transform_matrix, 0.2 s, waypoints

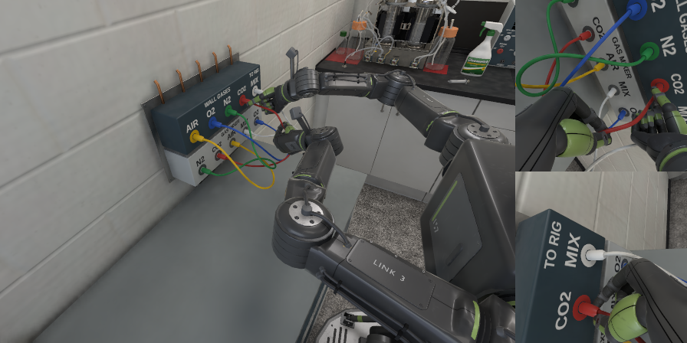R 627 -392 278, 93 25 -28, 4 -81 -58, 1, tips 8 33 123, 17 53 124, 7 45 63, -11 42 56, -22 42 51. L 494 -329 245, 33 -94 -8, -73 -30 61, 0, tips 15 -44 125, 18 -52 126, 7 -45 63, -11 -43 56, -22 -42 51. Base. Camera 307 370 694, 28 -69 -66, -94 -34 -4
right matrix: 0.368 0.044 0.929 0.627 -0.529 -0.812 0.248 -0.392 0.765 -0.582 -0.276 0.278; gripper: 0.001; thumb: 0.008 0.033 0.123; index: 0.017 0.053 0.124; middle: 0.007 0.045 0.063; ring: -0.011 0.042 0.056; little: -0.022 0.042 0.051
left matrix: 0.599 -0.731 0.327 0.494 0.145 -0.303 -0.942 -0.329 0.788 0.611 -0.076 0.245; gripper: 0.000; thumb: 0.015 -0.044 0.125; index: 0.018 -0.052 0.126; middle: 0.007 -0.045 0.063; ring: -0.011 -0.043 0.056; little: -0.022 -0.042 0.051
base: 0.000 0.000 0.000

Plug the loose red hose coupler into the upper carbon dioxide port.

right matrix: 0.368 0.055 0.928 0.626 -0.526 -0.811 0.257 -0.391 0.767 -0.583 -0.270 0.277; gripper: 0.000; thumb: 0.020 0.073 0.103; index: 0.025 0.017 0.101; ring: -0.010 0.042 0.056; little: -0.022 0.041 0.051
left matrix: 0.599 -0.731 0.328 0.495 0.145 -0.303 -0.942 -0.329 0.787 0.612 -0.076 0.245; thumb: 0.017 -0.066 0.116; index: 0.020 -0.029 0.115; middle: 0.007 -0.044 0.063; ring: -0.010 -0.043 0.056; little: -0.021 -0.041 0.051
